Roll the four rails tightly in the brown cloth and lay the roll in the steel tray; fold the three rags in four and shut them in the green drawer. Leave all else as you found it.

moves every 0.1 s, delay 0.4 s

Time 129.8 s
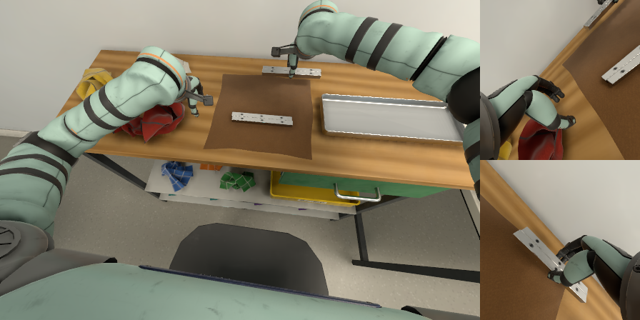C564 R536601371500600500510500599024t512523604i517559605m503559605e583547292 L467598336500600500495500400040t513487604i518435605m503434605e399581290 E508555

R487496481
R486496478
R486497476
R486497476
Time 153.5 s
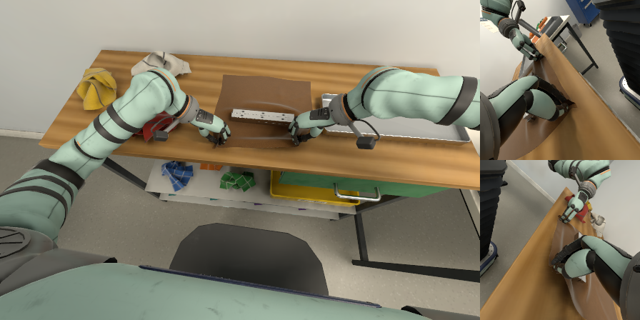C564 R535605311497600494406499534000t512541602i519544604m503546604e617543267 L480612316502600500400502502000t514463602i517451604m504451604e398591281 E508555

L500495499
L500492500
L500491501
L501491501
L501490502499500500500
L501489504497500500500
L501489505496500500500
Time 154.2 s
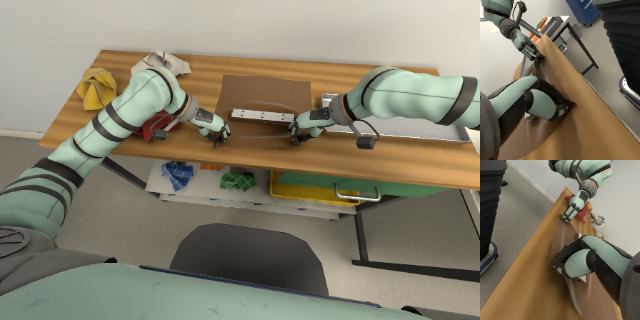C564 R535605311497600494406499534000t512541602i519544604m503546604e617543267 L480610316502600499400502502000t513463602i517451604m504452604e398590282 E508555

L501489504496500501500
L501492502497500501500
hold
hold
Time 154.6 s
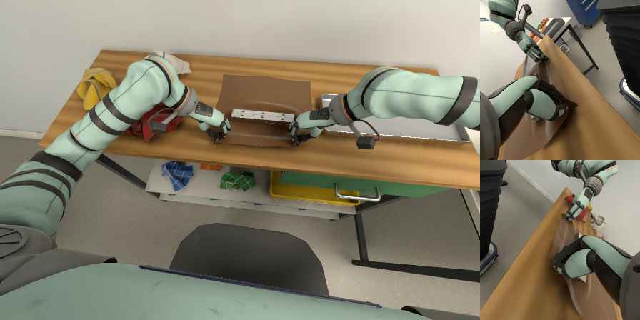C564 R535605311497600494406499534000t512541602i519544604m503546604e617543267 L480607318502600497400502502000t513463602i517451604m504452604e398588285 E508555

R499498499499500500500 L499498500
R500495503498500500500 L500496503498500500500
R501492507497500501500 L501494506496500500500
R502492509496500501500 L501492508496500500500
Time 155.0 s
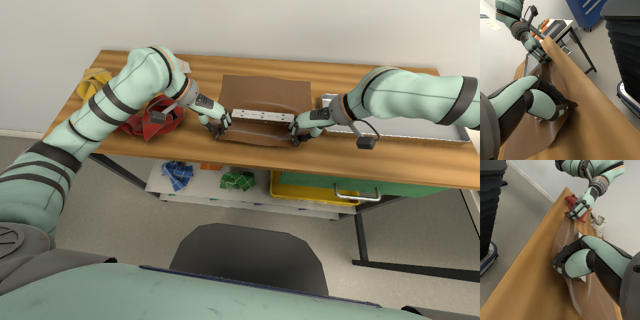C564 R535605311497600494406499534000t512541602i519544604m503546604e617543267 L481604319501600493400501502000t513463602i517451604m504452604e399585288 E508555

R502492509495500500500 L501491508496500501500
R501491508495500500500 L501490508496500501500
R501491507496500501500 L501491507496500500500
R501494504 L500494503
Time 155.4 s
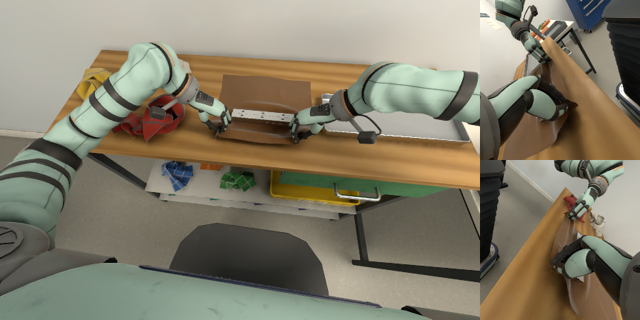C564 R535603312496600491406499534000t512541602i519544604m503546604e616543268 L481603320501599490400502502000t513463602i517451604m504452604e400583290 E508555

L500497500
hold
hold
hold
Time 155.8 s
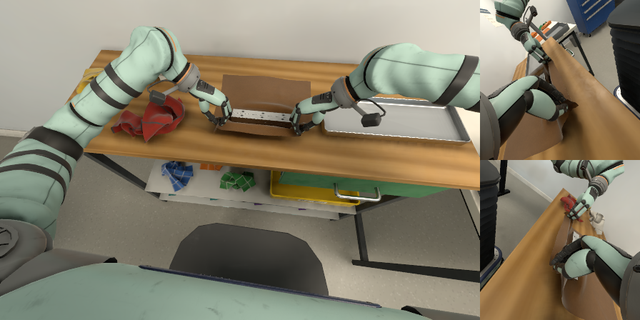C564 R536600316495599484406501534000t512541601i519544604m503546604e614542270 L481600324501599483400501502000t513463602i517451604m504452604e402579294 E508555

hold
R500497505498501500500 L500498504498499501500e507501504
R501496510496501500500 L501497509496499501500
R502495512495501500500 L502496511496499501500
R502495512496502500500 L502496511496498501500
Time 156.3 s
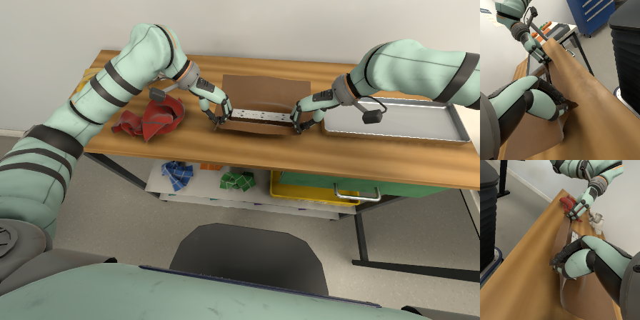C564 R536600316495599484406501534000t512541601i519544604m503546604e614542270 L481599324501599483400501502000t513463602i517451604m504452604e402579294 E508555

R501495511496502500500 L501496511496498501500
R502495511496502500500e491498509 L501496511496499501500
R502498512495501501500 L501498512495498501500
R502502514494501501500 L502502513494498501500
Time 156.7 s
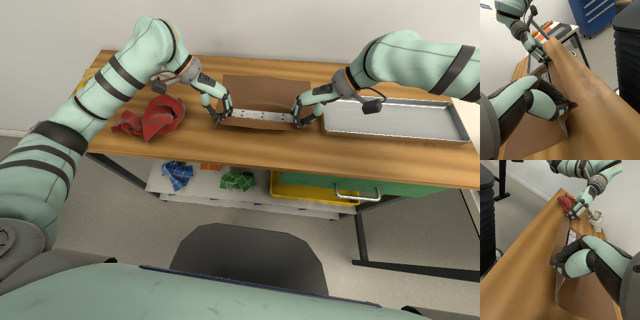C564 R537599320495598479406503535000t512541601i519544604m503546604e612542273 L482599328500598478400500501000t513463602i517451604m504452604e405578296 E508555

R502503515494501500500 L502503514494498502500
R503503515494501500500 L501503514494497502500
R503504513494501500500 L501504512494497501500
R502507510494501500500 L501506510495498501500
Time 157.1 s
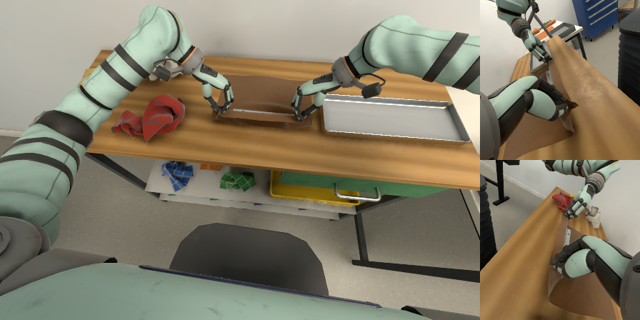C564 R538598326493595470407505537000t512541601i519544604m503546604e607543278 L482598334499595470400498498000t513463602i517451604m504452604e410575300 E508555

R501508509495500501500 L501507509495498502500
R501507508495500501500 L501507508496498502500
R501507506496500500500e487513507 L501507506497498502500
R501507504497500500500e489514506 L501506504497498502500
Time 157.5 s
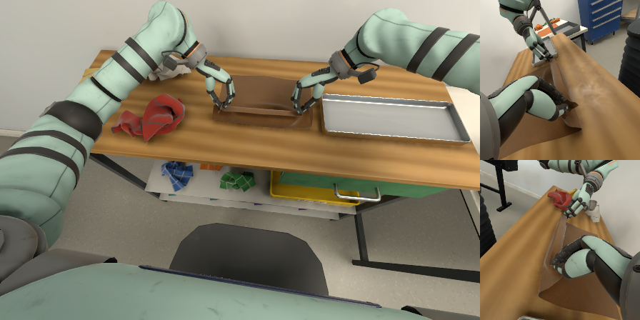C564 R539600332493592462407508537000t512541601i519544604m503546604e603545281 L483600339498592461400496495000t513463602i517451604m504452604e414573303 E508555

R501507503497500500500e489512505 L501505503497498502500
R500506503497500500500e488511505 L500505502498498501500
R500503501 L499503501499499501500
R500500500
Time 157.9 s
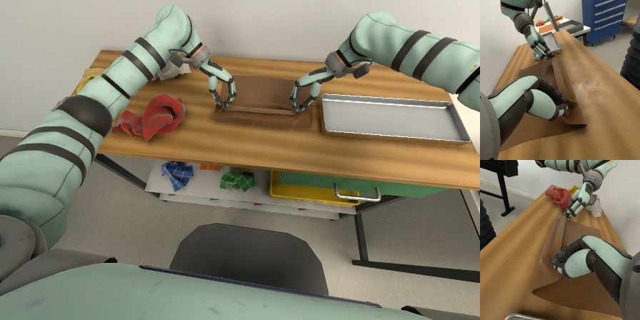C564 R539604336491589454407510536000t512541601i519544604m503546604e596551285 L484604343496589454401492492000t513463602i517451604m504451604e420573305 E508555

R500499499
hold
hold
R500500500 L500500500
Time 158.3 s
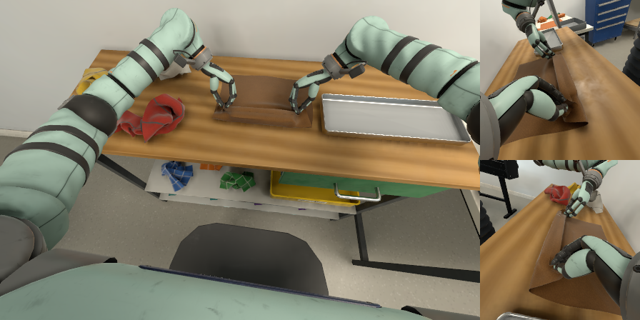C564 R540607337491587451407511536000t512541601i519544604m503546604e594554286 L484606344496587451401490491000t513463602i517451604m504451604e422572305 E508555

R501502500 L500502501
R501503500e495510501 L500503501
R501502501e495511500 L500503500
R501503500e496509500 L500503499
R500503498e496508500 L500503499
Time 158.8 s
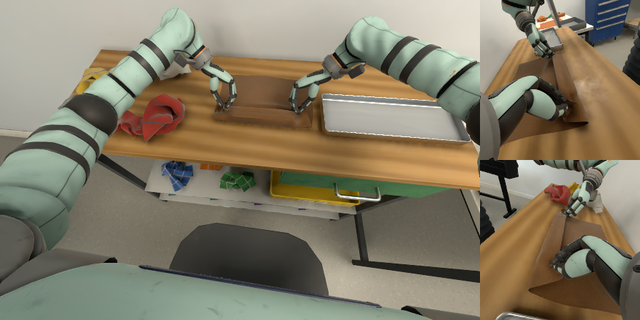C564 R540607338491587451407511536000t512541601i519544604m503546604e594554286 L484607344496587451401490491000t513463602i517451604m504451604e422573305 E508555

R500503498e496508500 L499503499
R501504498e497507500 L499503499
L499502499
hold
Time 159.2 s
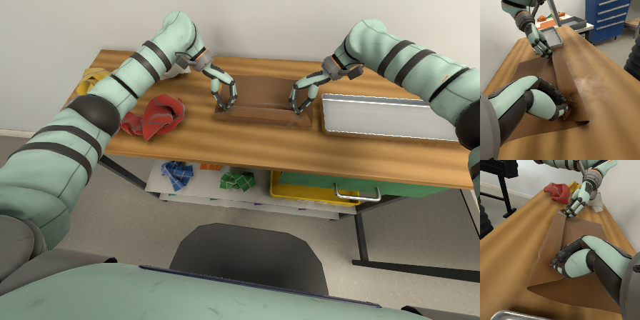C564 R540608338491587451407511536000t512541601i519544604m503546604e593557286 L484608345496587451401490491000t513463602i517451604m504451604e423573306 E508555

hold
hold
hold
Rt505522487i497483491m501490495 Lt501496499i500505499
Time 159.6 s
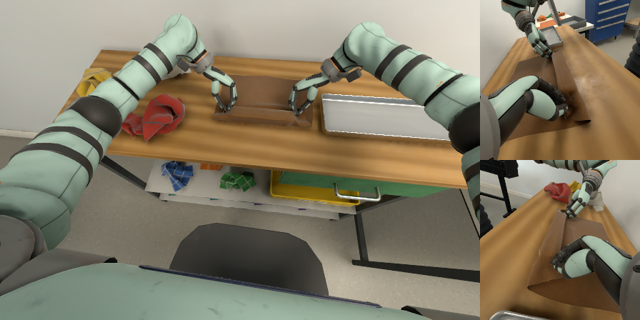C564 R540610338491587451407510536000t512541601i519544604m503546604e593559286 L484610345496587451401490491000t513463602i517451604m504451604e423574305 E508555

Rt503510494i498491495m501496497 Lt500501501i500502500m500499501
Rt501493501i499503500m500503500 Lt500509502i501497501m500496501
Rt501484503i499509501m500507501 Lt499512502i501495501m500495501
Rt501483504i499510502m500507501
Rt501486502i499509501 Lt500506501
Rt500495501i499507501m500502500 Li500499500
hold
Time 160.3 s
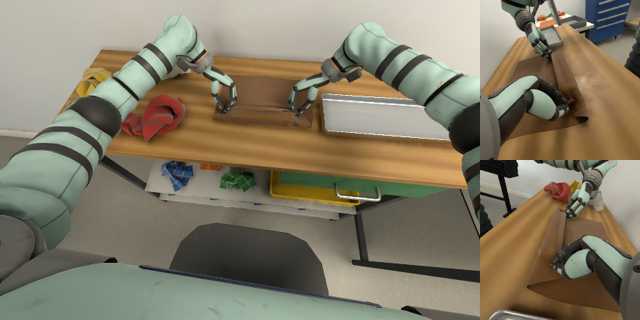C564 R540610338491587451407511536001t512535602i518547604m504550605e593560286 L484610345496587451401490491008t513469603i518449605m504448605e423574305 E508555

R499499499i500506501m500501500 Lt500502500i500498500m500498500
R499498500 L500498500
R499497501t500498500i500506500m500502500 L500497501t500503500i500497500m500497500
R500497501 L500497501
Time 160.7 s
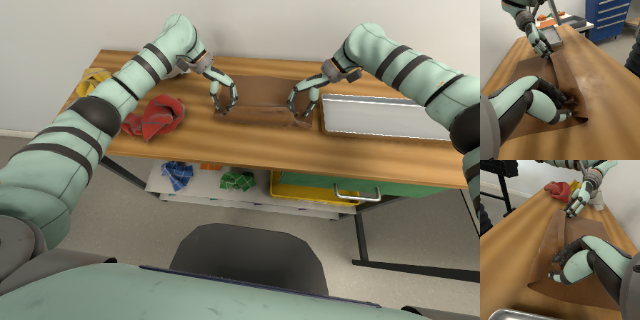C564 R540610338491587451407511536018t513523605i517554605m504555606e593559285 L484610345496587451401490491016t513475604i518447605m504446605e423574305 E508555

R500495501t500496500i500505500m500503500e494504502 L500496502t500503500i500497500m500497500
R500492503i501503500e493502503 L500493503
R501491505t500496500i501501500m500503500e491498505 L501490504t500504500i500496500m500496500
R501490505i500499500e490498505 L501489505
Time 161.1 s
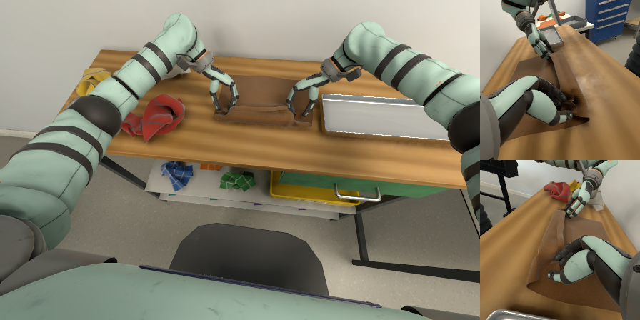C564 R540610338491587451407511536022t513523605i517559605m504556606e592559286 L484610345496587451401490491020t513477604i518444605m504444605e423573305 E508555

R500490503501501499500t500496500i500501500m500503500 L501490504501499500500t500504500i500496500m500496500
R500490499504503497500i500501500 L500490500504496501500m500498500
R500489496506505496500t500497500i500502500m500503500 L500489497507494503500t500504500i500497500m500497500
R499488494507506496500m500503500 L500488495508494503500
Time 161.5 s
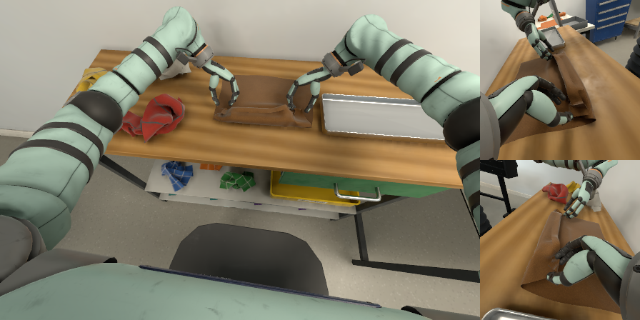C564 R540607341491587451407511536029t512519605i518562605m504559606e591559287 L484607347496587451401490491027t512480604i518441605m504440605e425572306 E508555

R499489494507506496500t500497500i500502500m500503500 L500489495508494503500t500504500i500497500m500497500
R499489495507506496500i500502500m500503500 L501490496507493503500
R499491496505505496500 L501491497506494502500
R499495497 L500494498503497501500
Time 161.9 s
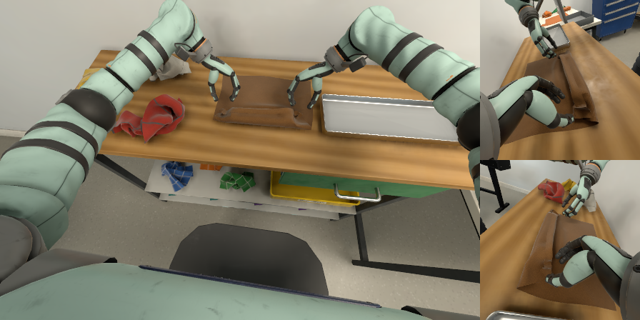C564 R540603341493591459411513543035t512516605i518563605m503563606e596556284 L484603348496591458402488482035t512485604i518437605m504437605e420570306 E508555

hold
hold
hold
R497498497501506502500t501499500i500501500 L502498497500494499500
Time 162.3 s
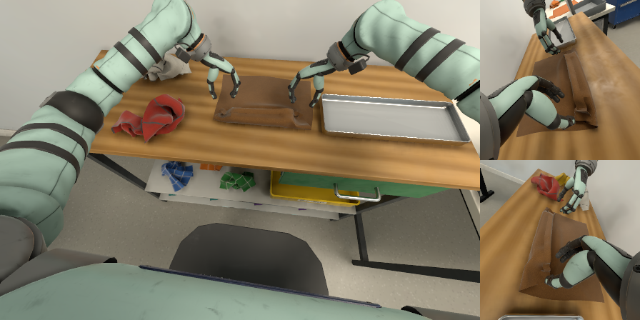C564 R540600340496594466415514550039t512514605i518565605m503566606e600553282 L485600347496594466405486474040t512487604i518435605m504435605e416570305 E508555

R494498496502513503500 L505498495501487497500i500499500m500499500
R492498496502515504500 L506498493501485496500
R492499496501515504500t500499500i500501500m500501500 L505498494500485496500
R492500496501516504500 L505498495500485496500
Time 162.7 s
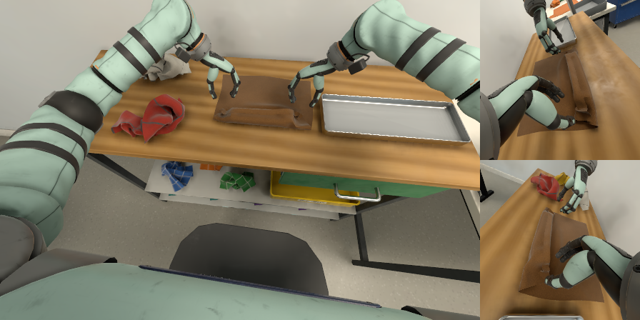C564 R540600340495594466415514551039t512514605i518565605m503566606e600553282 L485600347497594466405486472040t512487604i518435605m504435605e416569305 E508555

R492499496501515504500t500499500i500501500 L505498495500485496500t500501500i500499500
R493499496501515504500 L506498494500485496500
R492500496501515504500t500499500i500501500m500501500 L506498493500485496500m500499500
R492499496501515504500 L506498494501485496500
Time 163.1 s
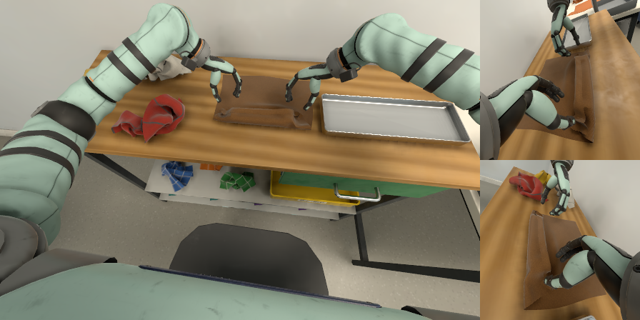C564 R536600339481594471431508572041t513513605i518566605m503566606e606554278 L488599345511594467414492449041t512487604i518434605m503434605e410573301 E508555

R492499496502515504500t500499500i500501500 L506498494501485496500e496511492
R492499496502515503500 L506499494500485496500
R491499495501515504500t500499500i500501500m500501500 L506498494500485496500t501501500i499499500
R491499495501515504500 L506498494500485496500
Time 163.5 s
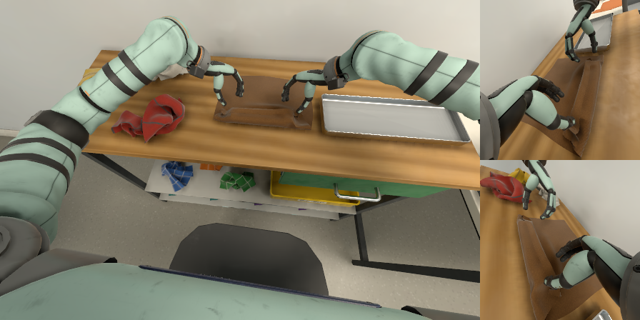C564 R532600338469593479449503586043t513512605i518567605m503567606e609553275 L491599343524593472428497430042t512488604i518433605m503433605e406576298 E508555

R491500495501515504500t500499500i500501500 L506499494500485496500i500499500m500499500
R491499496501515504500 L506499493500485496500
R491499496501516504500t500499500i500501500m500501500 L506498493501485496500t500501500i500499500
R491499495502516504500 L506499494501485496500
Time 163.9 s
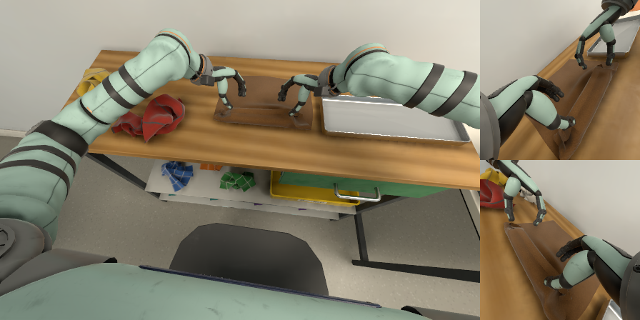C564 R528600337460591489470499595044t513511605i518568605m503568606e611553273 L494599341535591479446501416043t513489604i518433605m503433605e404579295 E508555

R492500495502515503500t500499500 L507498494500485496500m500499500
R491499496501515504500 L507498493500484497500
R491500496501514504500 L506499493501485497500
R494503497501509502500 L504499495504491497500
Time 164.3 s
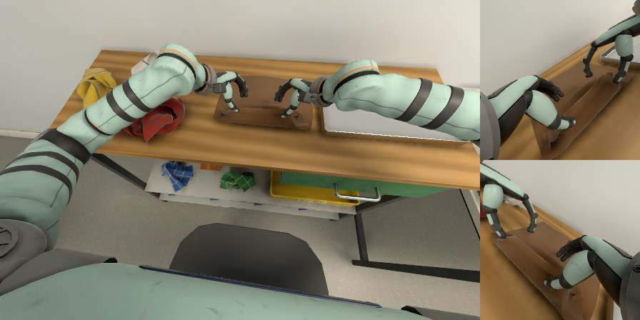C564 R524601336454589499490496599046t513510605i518569605m503569606e610557273 L497599339543589487465504406044t513489604i518432605m503432605e405582293 E508555

R496505498 L502498496506498498500
R498506498e498503501 L501499495507500499500
R498507498e498502501 L501499496508500499500
R498507499 L502499496508500499500
